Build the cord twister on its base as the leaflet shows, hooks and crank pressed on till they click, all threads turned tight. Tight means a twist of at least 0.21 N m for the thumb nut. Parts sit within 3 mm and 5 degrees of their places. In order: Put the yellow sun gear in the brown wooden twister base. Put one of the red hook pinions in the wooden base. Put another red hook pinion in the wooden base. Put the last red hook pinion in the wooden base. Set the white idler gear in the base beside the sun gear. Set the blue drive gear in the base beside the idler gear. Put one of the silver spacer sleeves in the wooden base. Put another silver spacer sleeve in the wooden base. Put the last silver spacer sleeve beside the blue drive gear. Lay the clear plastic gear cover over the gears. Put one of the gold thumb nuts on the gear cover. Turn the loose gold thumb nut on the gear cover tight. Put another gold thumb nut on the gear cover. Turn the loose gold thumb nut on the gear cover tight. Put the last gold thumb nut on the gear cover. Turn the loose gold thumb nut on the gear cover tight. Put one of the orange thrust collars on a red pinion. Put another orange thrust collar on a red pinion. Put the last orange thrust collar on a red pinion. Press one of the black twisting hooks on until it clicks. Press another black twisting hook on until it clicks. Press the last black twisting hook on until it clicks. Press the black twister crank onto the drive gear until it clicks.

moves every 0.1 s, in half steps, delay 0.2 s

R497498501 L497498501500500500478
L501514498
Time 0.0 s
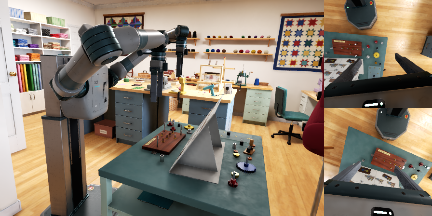C514 R498547484500600500517500599128e455492412 L531527578500600500517500599128e485474648

L510540494500498500460
L519572489500496500478
L525594486500496500476e533536492
L528610485500496500500e536540491
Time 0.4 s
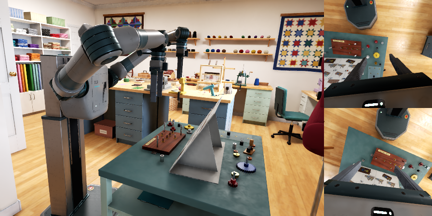C514 R498547484500600500517500599128e456492412 L532531577500600500516500599084e486475648

L529616483500496500478e539546488
L529622481498494499500e543552486
L531622482499494497500e543554481
L533624483499494497500e542556478
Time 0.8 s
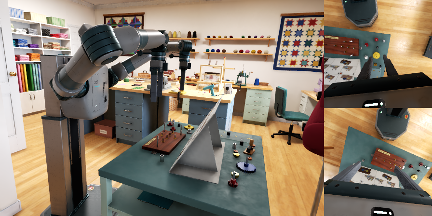C514 R498547484500600500517500599128e456492412 L537551574499600500514500599040e492481647

L531622482e544558475
L531622482498494499500e543560472
L531620482498494499500
L529612483
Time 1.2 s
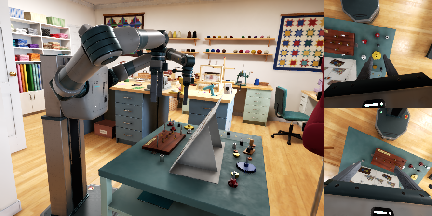C514 R498547484500600500517500599128e455492412 L543573571500600500510500599040e499491643

L528602485499496497500
L521586488501496498500
L516570490e521536475
L511546492
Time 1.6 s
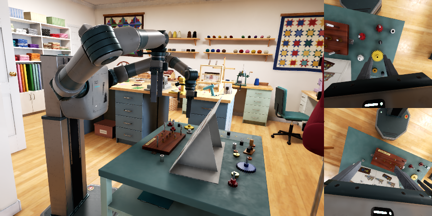C514 R498547484500600500517500599128e455492412 L549593568500600500507500600040e505501639

L506522496
L500506500498498499500
hold
hold
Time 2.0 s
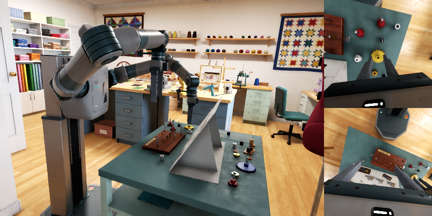C514 R498547484500600500517500599128e455492412 L551601567500600500506500600040e508506635

hold
hold
hold
L497496501
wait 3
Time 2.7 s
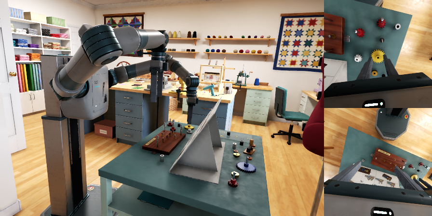C514 R498547484500600500517500599128e455492412 L551601567500600500506500600040e508506636

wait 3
L500512500
L501528498
L501536498
L500532500
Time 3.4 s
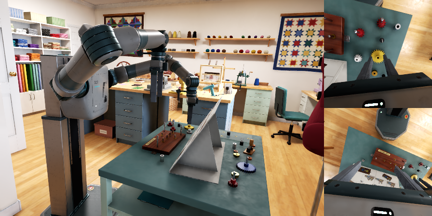C514 R498547484500600500517500599128e455492412 L551602567500600500506500600040e508507636

L500520500
L497508501501502498500
hold
hold
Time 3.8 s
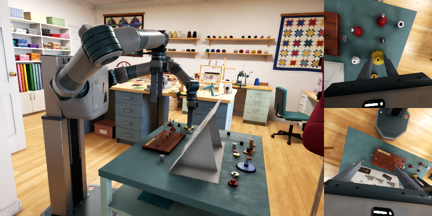C514 R498547484500600500517500599128e455492412 L551607567500600500506500600040e510510635

L498496499500500500500
L500498500500500500460
hold
hold
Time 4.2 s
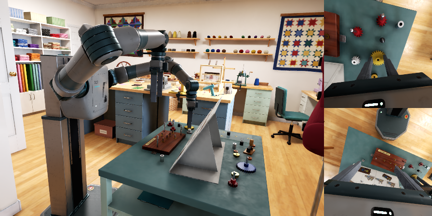C514 R498547484500600500517500599128e455492412 L551607567500600500506500600040e510510635

L497498501
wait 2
L494476495
L486454484500498500500
L472436462
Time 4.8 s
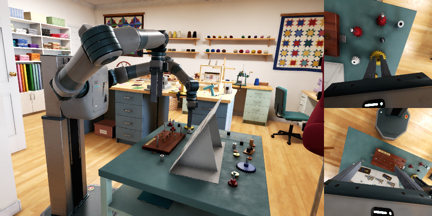C514 R498547484500600500517500599128e455492412 L551607567500600500506500600016e510510635

L455436442500496500500e498458463
L443440422e500454446
L435442412500496500500
L431444405499496502500
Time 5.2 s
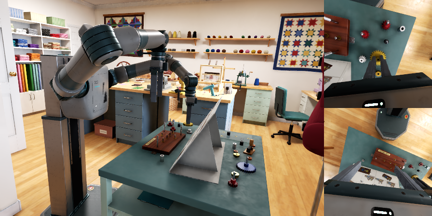C514 R498547484500600500517500599128e455492412 L547599561501600500505500600016e509505633

L428446406499496502500
L429450404499496502500e498462423
L428460406500496500500
L432482408500496500500
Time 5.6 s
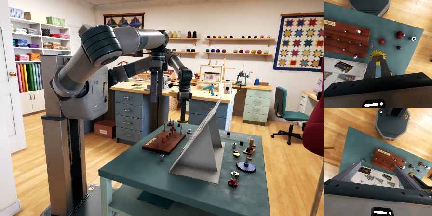C514 R498547484500600500517500599128e455492412 L536589545500600500503500600016e509496622

L436508417
L447534431499496502500
L458550445e510520440
L470554462
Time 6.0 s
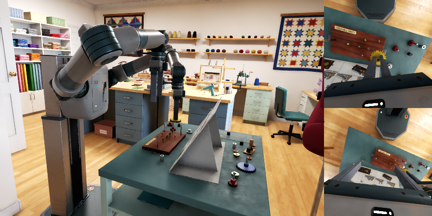C514 R498547484500600500517500599128e456492412 L524585528500600501500499600016e508491607

L479546476
L487530489
L493512496498500499500
hold
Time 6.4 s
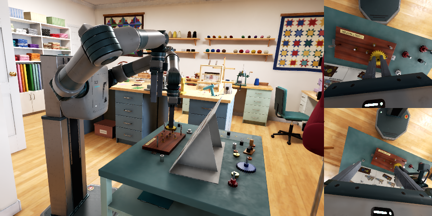C514 R498547484500600500517500599128e456492412 L518594520500600501499499600016e510495598

hold
hold
hold
hold
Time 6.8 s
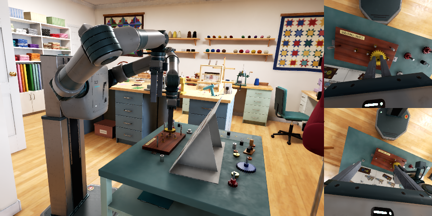C514 R498547484500600500517500599128e455492412 L517596519500600500499500600016e510496598

hold
hold
L499498502
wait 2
L501502503
L501506503
L501508503
L501510503
L499510502
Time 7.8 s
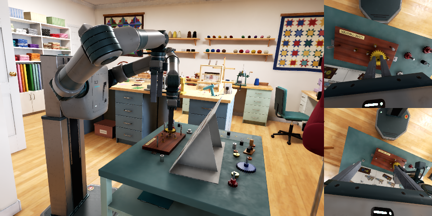C514 R498547484500600500517500599128e455492412 L518597519500600500499500600016e510496598

L499510502
L499510502
L499514502
L499512502
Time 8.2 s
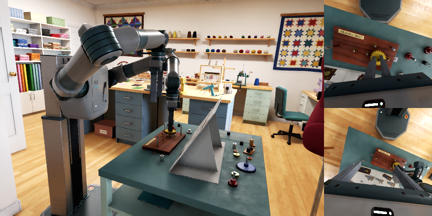C514 R498547484500600500517500599128e455492412 L518598519500600500499500600016e511497597

L499510502
hold
hold
hold
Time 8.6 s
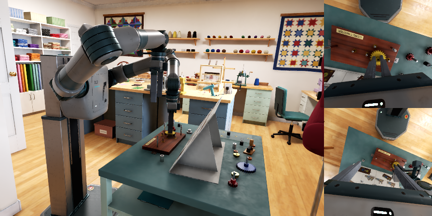C514 R498547484500600500517500599128e455492412 L518601519500600500499500600016e511499597

L499504502
L499510502
L499510502
L499504502500500500515
hold
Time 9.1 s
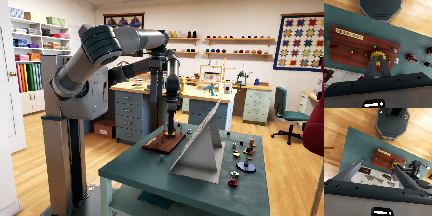C514 R498547484500600500517500599128e455492412 L518602519500600500499500600016e511499597

hold
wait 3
L498472504
L498446508
L499428524e485460530
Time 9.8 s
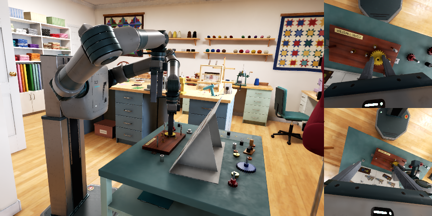C514 R498547484500600500517500599128e455492412 L518602519500600500499500600031e512500597

L500430545500502500507
L501446574
L502462599500504500500
L505478619500504500500e483490615
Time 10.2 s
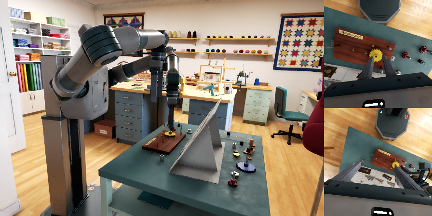C514 R498547484500600500517500599128e455492412 L518592523500600500499500600038e509494602

L505486628500504500500e479494619
L504490631500504500500e474502623
R497498501 L502494631502504501500e471508622
L503498629502506501500e466514617
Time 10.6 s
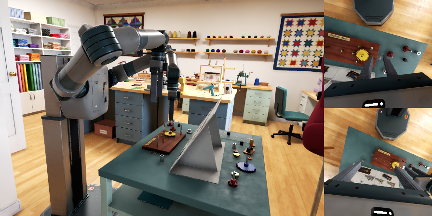C514 R498547484500600500517500599128e455492412 L519587542500600500501500600038e506491621

L502502622e464518607
L502514604502504501500e471524590
L502526581e480528566
L500538554
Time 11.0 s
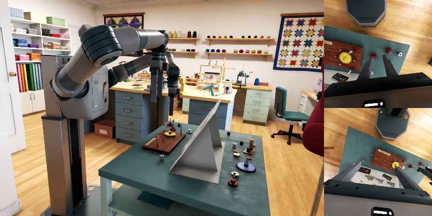C514 R498547484500600500517500599128e455492412 L520587565500600500505500600038e500492643

L501542530
L498530513
hold
hold
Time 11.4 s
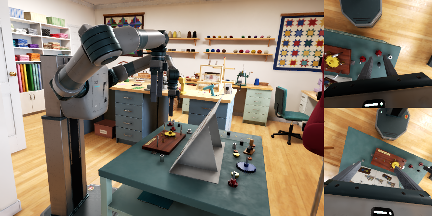C514 R498547484500600500517500599128e455492412 L521593576500600500505500600038e497497653

hold
hold
hold
hold
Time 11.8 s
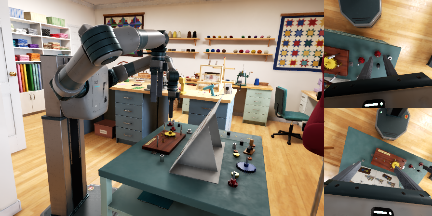C514 R498547484500600500517500599128e455492412 L520595577500600500505500600038e497498653

L498500499
hold
hold
L498498499
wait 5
L496516500500502500500
L496536500
L494550499
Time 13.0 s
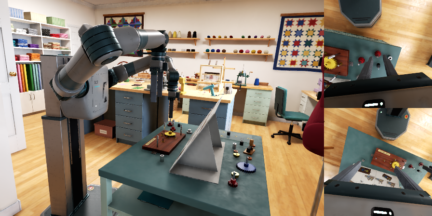C514 R498547484500600500517500599128e455492412 L521595576500600500505500600038e498498653

L496552500e516526490
L496544498e513520491
L497536501e511516492
L498520499
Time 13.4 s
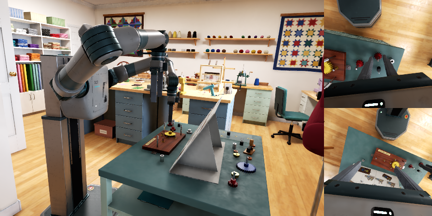C514 R498547484500600500517500599128e455492412 L520604576500600500506500600038e500502652

hold
hold
hold
L497498501498500499462
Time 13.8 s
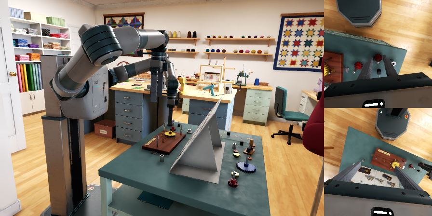C514 R498547484500600500517500599128e455492412 L520607576500600500506500600038e501504651

hold
hold
hold
hold
hold
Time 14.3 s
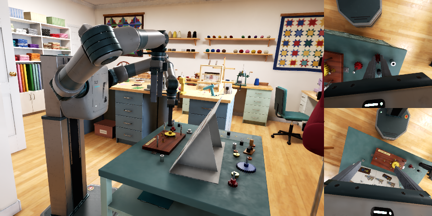C514 R498547484500600500517500599128e455492412 L520607576500600499506501600017e501504651

L497476496
L496452489
L493432470501502498500
L486430448502504501500
L479434425502504501500e515458434
L477438408500504500500e517454417
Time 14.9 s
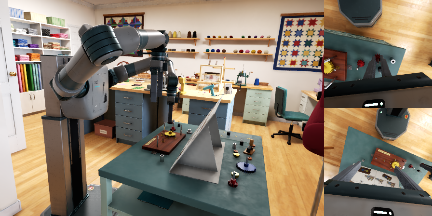C514 R498547484500600500517500599128e455492412 L520601574500600499506501600017e500501651

L474440395500506500500e518456411
L471442392500506500500e517462403
L472446390500506500500e513464402
L472454390498506499500e512472399
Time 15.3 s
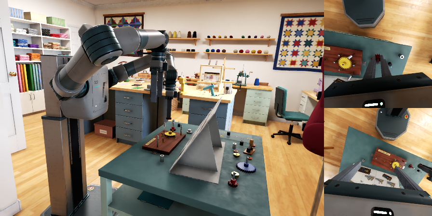C514 R498547484500600500517500599128e456492412 L516590559500600500509500600017e502493637

L472470390497506501500e512482399
L472488390497506501500
L474514395498506499500
L475536407500506500500
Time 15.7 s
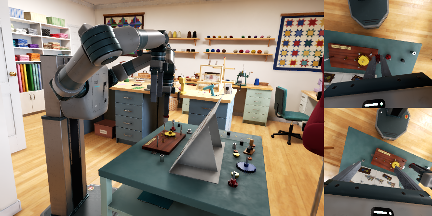C514 R498547484500600500517500599128e456492412 L512582540500600501513499599017e504487619

L480550428
L486556448e515532438
L491554469498502499500e512530457
L494548486e511526474
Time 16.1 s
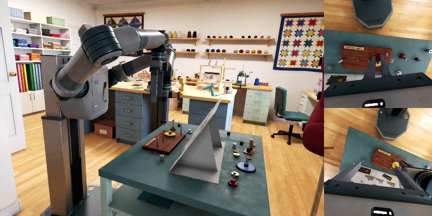C514 R498547484500600500517500599128e456492412 L507587522500600501516499599017e507489601

L497530496
hold
hold
hold
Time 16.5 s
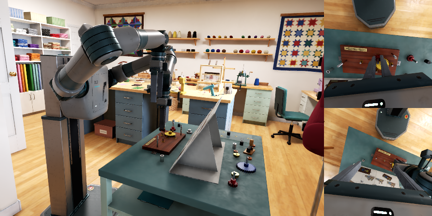C514 R498547484500600500517500599128e455492412 L507595518500600501517499599017e509493595

hold
hold
L498498504
L497498505
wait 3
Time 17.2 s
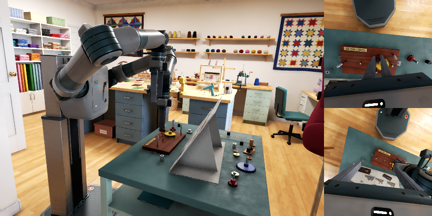C514 R498547484500600500517500599128e455492412 L506596518500600500517500598017e509494596

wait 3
L499502502
L499506502
L499508502
L499510502
L499510502498500499500
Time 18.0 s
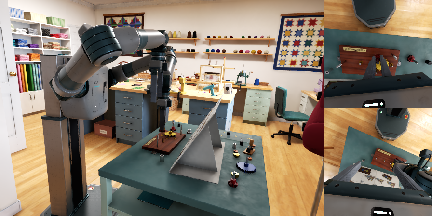C514 R498547484500600500517500599128e455492412 L507597518500600500517500599017e509494596

L497510501
L497510501
L499510502
L499510502
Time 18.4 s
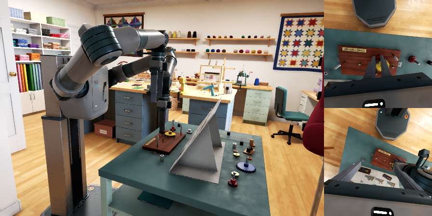C514 R498547484500600500517500599128e455492412 L507599518500600500517500598017e510495595

L499510502
hold
hold
hold
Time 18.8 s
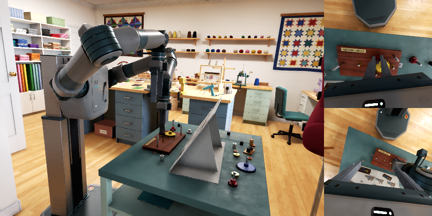C514 R498547484500600500517500599128e455492412 L507601518500600500517500599017e510497595

hold
L499504502
L499510502
hold
L499504502500500500514
hold
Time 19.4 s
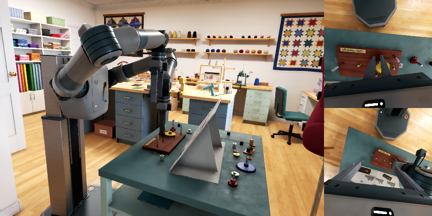C514 R498547484500600500517500599128e455492412 L507602518500600500517500598017e511497595

hold
hold
L496498503
hold
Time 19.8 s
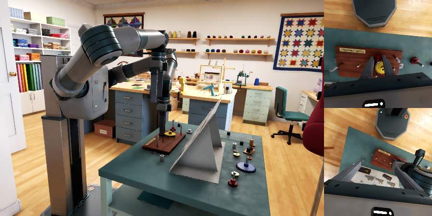C514 R498547484500600500517500599128e455492412 L507603518500600500517500599031e511498595

hold
hold
L499470502
L500440504
L504410511e481454524
